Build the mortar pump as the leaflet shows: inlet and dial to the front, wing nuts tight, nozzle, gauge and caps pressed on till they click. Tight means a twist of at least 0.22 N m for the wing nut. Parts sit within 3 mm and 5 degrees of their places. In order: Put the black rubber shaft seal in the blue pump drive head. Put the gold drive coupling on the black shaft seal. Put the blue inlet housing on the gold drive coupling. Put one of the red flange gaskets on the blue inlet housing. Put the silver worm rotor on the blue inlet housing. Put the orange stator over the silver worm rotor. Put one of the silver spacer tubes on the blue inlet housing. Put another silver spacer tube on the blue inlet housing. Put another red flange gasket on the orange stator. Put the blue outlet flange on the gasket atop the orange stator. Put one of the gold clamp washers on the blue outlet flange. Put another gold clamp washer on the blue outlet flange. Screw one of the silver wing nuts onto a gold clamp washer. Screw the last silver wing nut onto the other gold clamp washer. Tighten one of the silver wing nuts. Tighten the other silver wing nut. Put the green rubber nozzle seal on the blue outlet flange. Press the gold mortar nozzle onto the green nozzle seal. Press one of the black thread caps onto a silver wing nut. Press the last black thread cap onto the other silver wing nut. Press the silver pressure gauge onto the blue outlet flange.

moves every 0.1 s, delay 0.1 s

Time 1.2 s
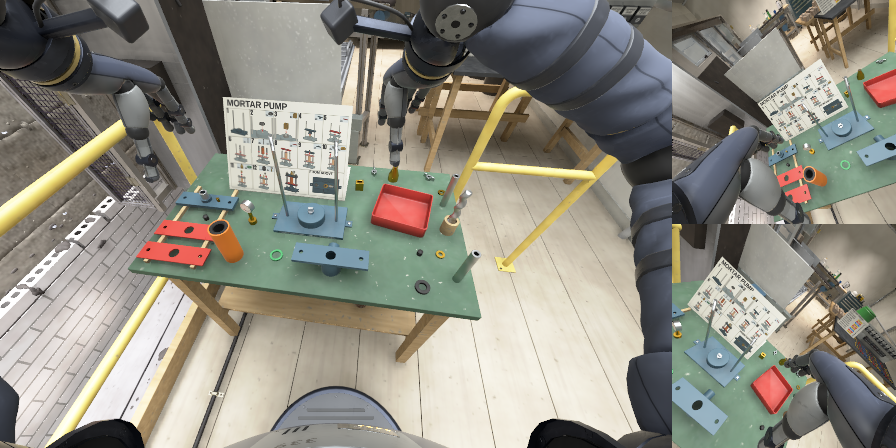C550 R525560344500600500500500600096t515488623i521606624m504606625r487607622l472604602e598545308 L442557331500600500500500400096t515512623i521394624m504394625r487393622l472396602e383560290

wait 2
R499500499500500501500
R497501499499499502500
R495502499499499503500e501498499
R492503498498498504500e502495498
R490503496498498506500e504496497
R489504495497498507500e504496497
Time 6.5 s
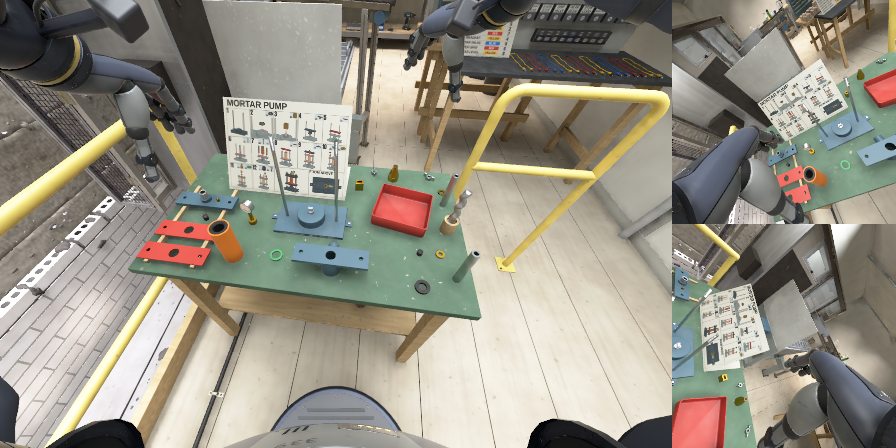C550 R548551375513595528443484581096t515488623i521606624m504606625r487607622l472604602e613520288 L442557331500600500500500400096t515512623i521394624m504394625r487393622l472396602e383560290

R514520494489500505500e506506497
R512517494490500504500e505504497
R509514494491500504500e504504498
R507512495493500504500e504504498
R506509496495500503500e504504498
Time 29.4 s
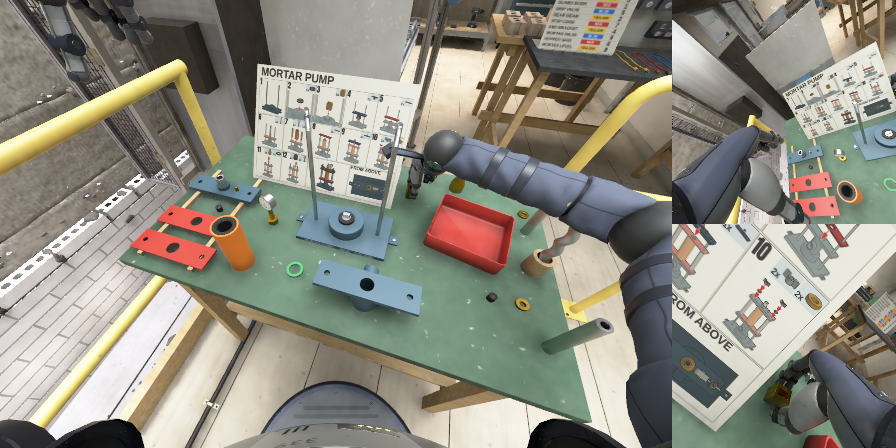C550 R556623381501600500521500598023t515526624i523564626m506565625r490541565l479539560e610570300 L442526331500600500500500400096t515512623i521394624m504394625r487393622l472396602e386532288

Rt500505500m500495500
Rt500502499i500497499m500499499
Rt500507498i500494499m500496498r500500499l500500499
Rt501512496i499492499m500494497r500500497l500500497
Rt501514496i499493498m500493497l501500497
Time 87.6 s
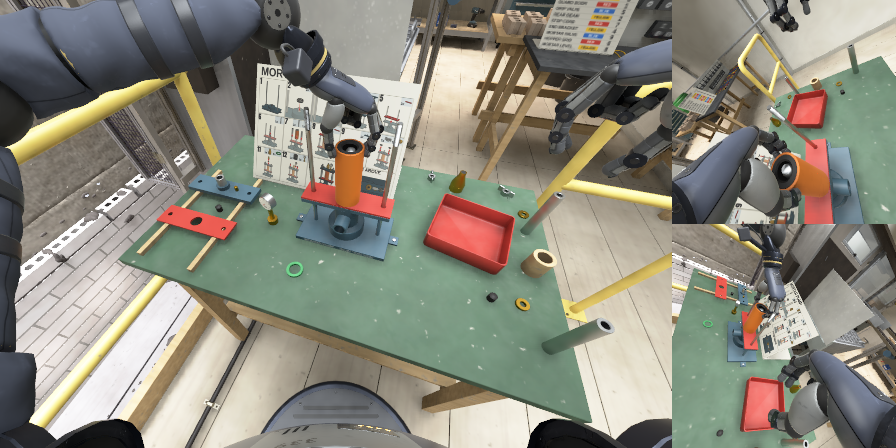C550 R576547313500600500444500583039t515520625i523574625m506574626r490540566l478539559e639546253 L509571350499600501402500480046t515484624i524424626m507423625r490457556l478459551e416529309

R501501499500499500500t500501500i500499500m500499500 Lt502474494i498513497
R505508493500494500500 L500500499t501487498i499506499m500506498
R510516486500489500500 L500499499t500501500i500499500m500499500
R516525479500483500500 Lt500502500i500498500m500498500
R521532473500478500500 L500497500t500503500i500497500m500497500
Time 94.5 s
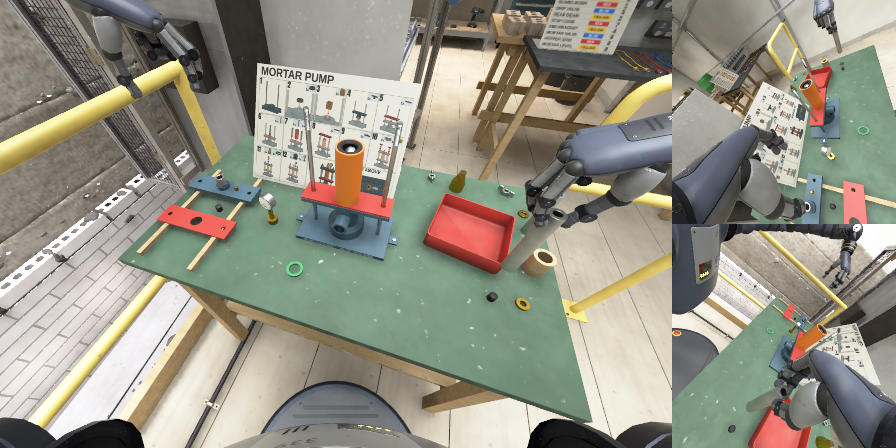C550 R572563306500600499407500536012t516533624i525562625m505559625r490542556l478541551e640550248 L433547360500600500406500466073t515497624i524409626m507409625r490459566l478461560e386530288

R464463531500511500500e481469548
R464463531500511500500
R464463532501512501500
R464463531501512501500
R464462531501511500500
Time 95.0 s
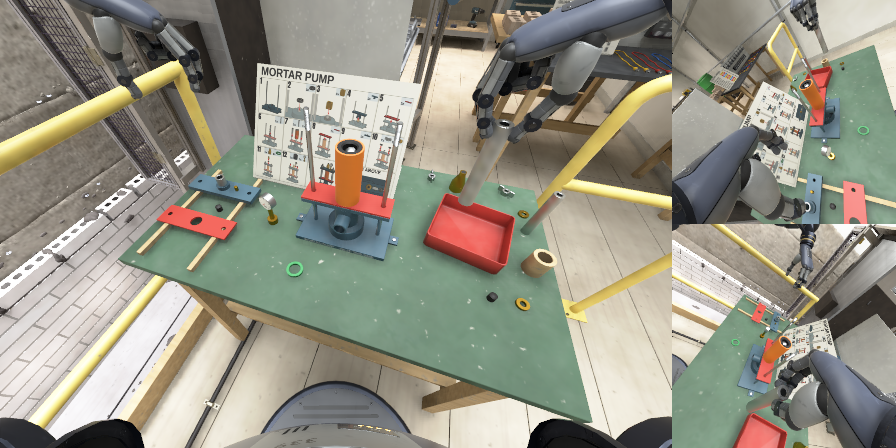C550 R552542324500600499417501556013t516533624i524562625m505558625r490543556l478542551e629534274 L433547360500600500406500466073t515497624i524409626m507409625r490459566l478461560e386531287

R464463531501511500500e463465528
R466466529500510500500e463467522
R470469526500510500500
R477479521501508500500
R485489515501505500500
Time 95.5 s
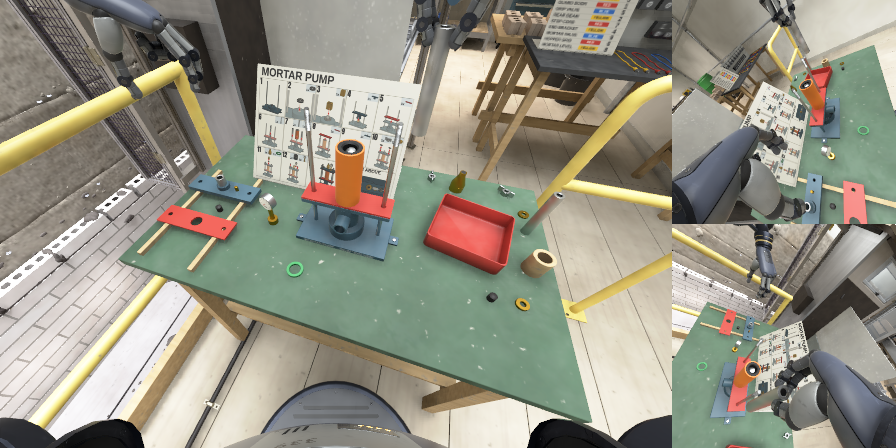C550 R533523340500600499430501571013t516533624i524562625m505558625r490543556l478542551e609516289 L433547360500600500406500466073t515497624i524409626m507409625r490459566l478461560e386531288

R493496507
R499499502501501500500
hold
hold
R500505499501500501500t500519493i497487495m501491496
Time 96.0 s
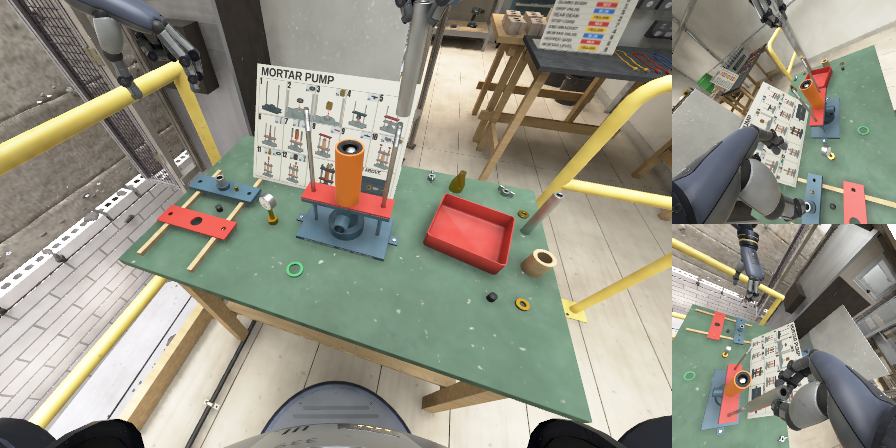C550 R528520345500600500433500575013t516533624i524562625m505558625r490543556l478542551e603513292 L433547360500600500406500466073t515497624i524409626m507409625r490459566l478461560e386531288

R501511499502500502500
R502511499
R502508500
R500507500
R499508500
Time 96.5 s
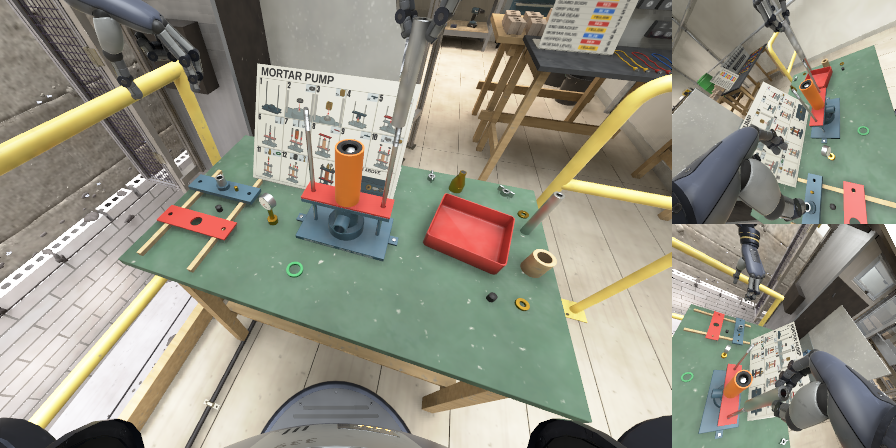C550 R529524344498600502433497575013t515532624i523562625m507558625r490543556l478542551e606516291 L433547360500600499406500466073t515497624i524409626m507409625r490459566l478461560e386531288

R500508501t503521493i499488496m499492497
hold
hold
Ri497488496m500495498
hold
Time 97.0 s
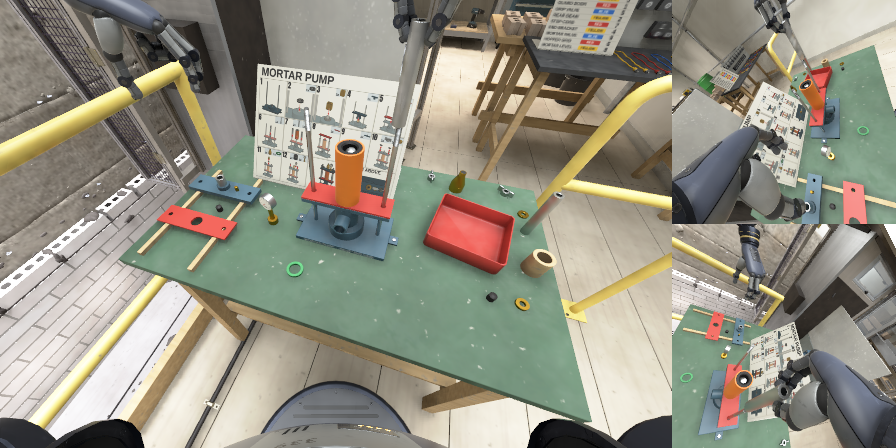C550 R528525345498600502433497575011t514533624i525561625m506556624r490543556l478542551e607517292 L433547360501600500406500466073t515497624i524409626m507409625r490459566l478461560e386531288

R501500501
R501495501
R500492500
R500489499
hold
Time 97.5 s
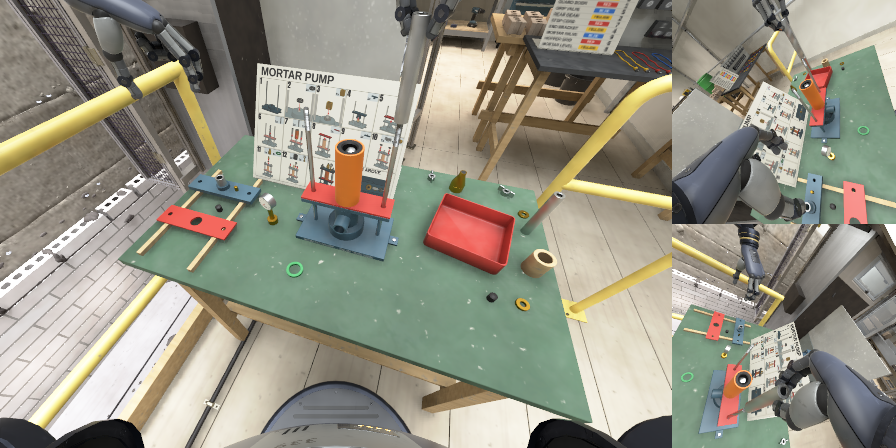C550 R529523344498600501433498575012t514533624i523562625m507557625r490543556l478542551e606516291 L433547360500600499406500466073t515497624i524409626m507409625r490459566l478461560e386531287

hold
R500500500t505520493i498486495m499495498
hold
R500500500
R501504501501500500500
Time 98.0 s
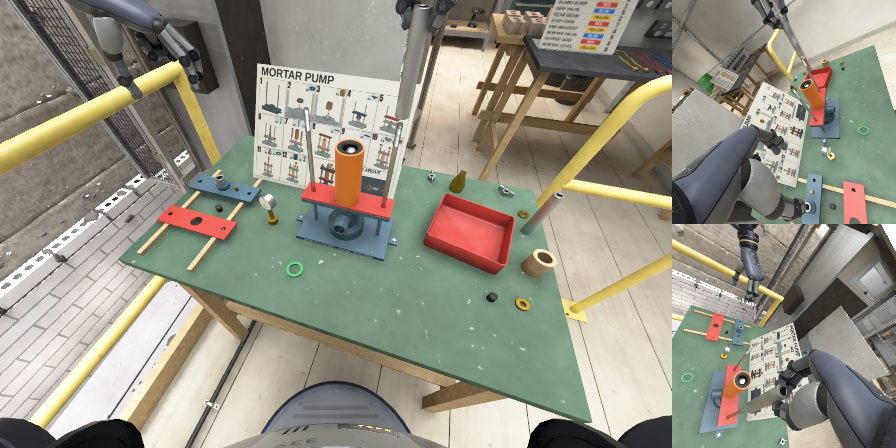C550 R529522344498600502433498575011t515533624i524562625m506556625r490543556l478542551e605515292 L433547360500600499406500466073t515497624i524409626m507409625r490459566l478461560e386531287

R501508502e505502497
R501509501501500500500
R501507500
R500507500
R500506500
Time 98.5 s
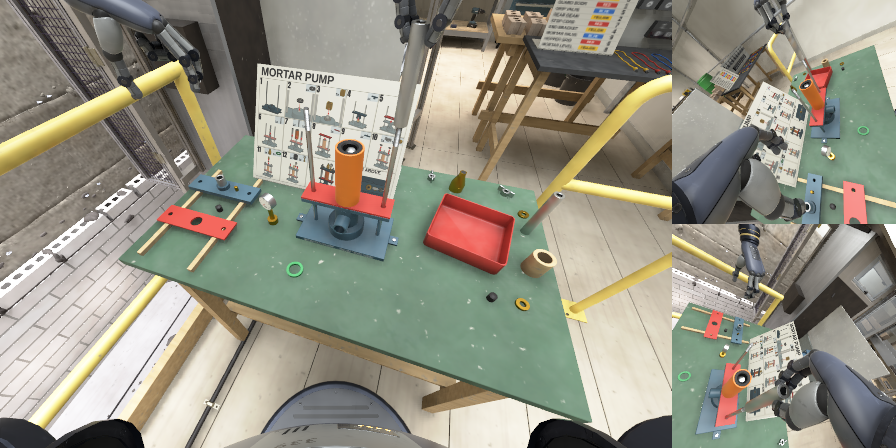C550 R529525345499600503433497574011t515533624i524562625m506556625r490543556l478542551e607516291 L433547360501600499406500466073t515497624i524409626m507409625r490459566l478461560e386531288

R500504500
hold
hold
hold
R500510499
R500521499
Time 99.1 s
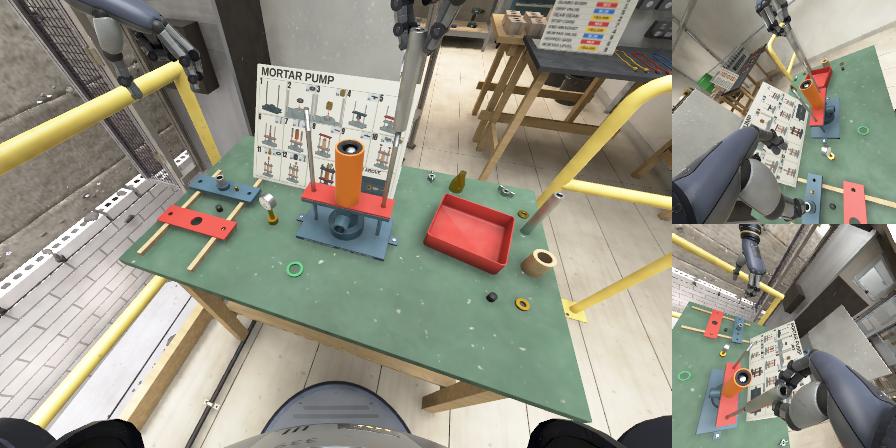C550 R529527345499600503433497575011t515533624i524562625m506556625r490543556l478542551e608517291 L433547360501600499406500466073t515497624i524409626m507409625r490459566l478461560e386531288

R501526500499500501500
R501527500
R500527500i497485495m500497499
R500527500e508510498
R500527500e508509497
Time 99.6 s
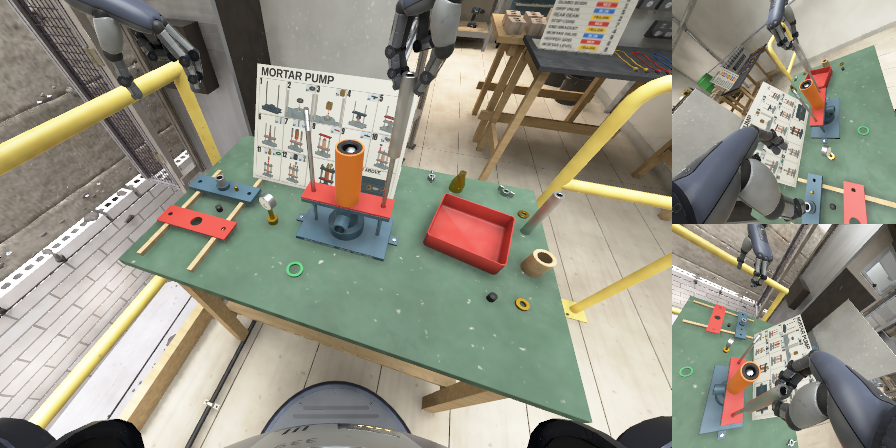C550 R529540345498600502433497575011t515533624i524562625m506556625r490543556l478542551e612524291 L433547360501600499406500466073t515497624i524409626m507409625r490459566l478461560e386531288

R500527499
R500528499
R500528500
R500527500
R500527500
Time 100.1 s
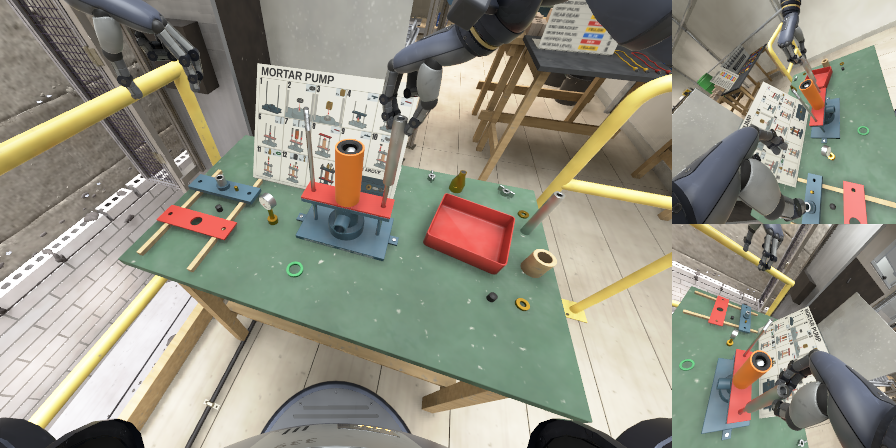C550 R529557345498600502433497575012t515533624i523563626m506556625r490543556l478542551e616530291 L433547360501600499406500466073t515497624i524409626m507409625r490459566l478461560e386531288

R500527500
R500526500e504508499
R500520500
R500512499
R500505499
